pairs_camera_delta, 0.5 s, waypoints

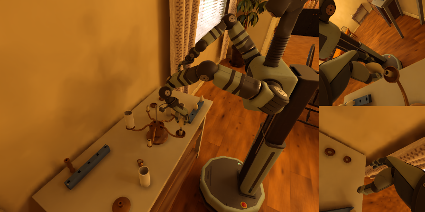R 172 -250 1244, 2 80 60, -49 -51 71, 68, tips 13 -1 104, 20 79 105, 6 80 105, -8 34 55. L 127 93 961, 4 82 57, -96 -13 25, 25, tips 13 -20 104, 20 -58 106, 5 -57 105, -9 -36 47. Base. Camera 1642, -2 -80 -60

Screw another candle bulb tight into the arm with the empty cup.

R: position x=+0 y=+0 z=+0 grip=+1 thumb thumb_x=+0 thumb_y=-1 thumb_z=+0 index index_x=+0 index_y=+0 index_z=+0 middle middle_x=+0 middle_y=+1 middle_z=+0 ring ring_x=+0 ring_y=+0 ring_z=+0 | L: position x=+2 y=+10 z=+7 rotation rx=-0.2 ry=+0.2 rz=-0.3 grip=-15 thumb thumb_x=+1 thumb_y=-16 thumb_z=-4 index index_x=-1 index_y=+9 index_z=-2 middle middle_x=+0 middle_y=+6 middle_z=-2 ring ring_x=+0 ring_y=+0 ring_z=+0 | base forward=+0 left=+0 turn_left=+0.0
